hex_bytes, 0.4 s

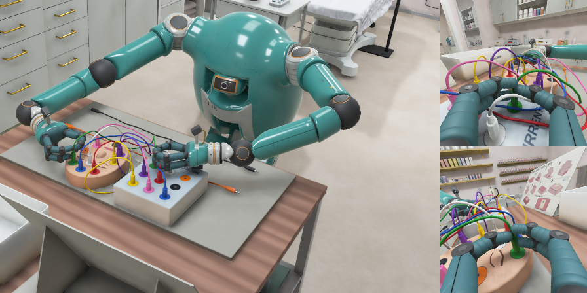R -313 822 1232, 70 5 -71, -71 12 -69, 2, tips 0 -11 129, 12 4 132, -12 13 131. L -106 803 1222, -100 7 -4, -3 9 100, 0, tips 0 9 129, 12 -3 130, -12 -9 131. Base. Camera 912, 5 53 85, 100 -9 0

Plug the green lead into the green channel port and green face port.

7268198067FF847816FFF8008107F98007F27F68007FD7F171C81F80E7EC832805FFF800800800800800800800800800800800800
